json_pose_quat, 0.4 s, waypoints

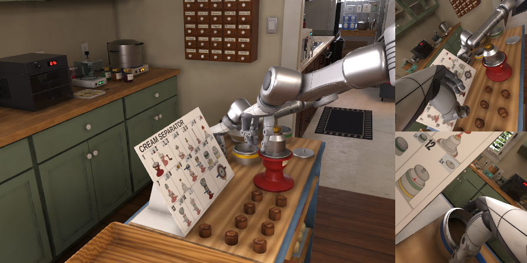R 816 3 54, 8 4 -100, 94 34 9, 104, tips 9 -10 133, 25 120 131, 7 121 134, -12 117 129. L 528 311 269, 0 1 -100, -76 64 0, 39, tips 14 -23 134, 26 -79 136, 7 -79 135, -11 -43 71. Base. Camera 267 1254 679, 41 -84 -35, -90 -43 -2
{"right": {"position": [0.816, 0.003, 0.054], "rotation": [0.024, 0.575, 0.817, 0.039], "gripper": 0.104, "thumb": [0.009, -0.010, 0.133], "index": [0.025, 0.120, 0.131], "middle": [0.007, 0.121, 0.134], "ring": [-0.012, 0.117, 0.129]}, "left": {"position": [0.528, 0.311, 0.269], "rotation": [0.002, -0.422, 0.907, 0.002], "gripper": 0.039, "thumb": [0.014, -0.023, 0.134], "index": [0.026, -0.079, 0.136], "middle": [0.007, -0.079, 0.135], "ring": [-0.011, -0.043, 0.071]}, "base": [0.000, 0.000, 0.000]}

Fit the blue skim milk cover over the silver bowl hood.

{"right": {"position": [0.815, 0.003, 0.208], "rotation": [0.024, 0.575, 0.817, 0.038], "gripper": 0.099, "thumb": [0.011, 0.006, 0.136], "index": [0.025, 0.116, 0.132], "middle": [0.007, 0.115, 0.135], "ring": [-0.011, 0.109, 0.130]}, "left": {"position": [0.527, 0.311, 0.270], "index": [0.025, -0.078, 0.135], "ring": [-0.011, -0.043, 0.070]}}
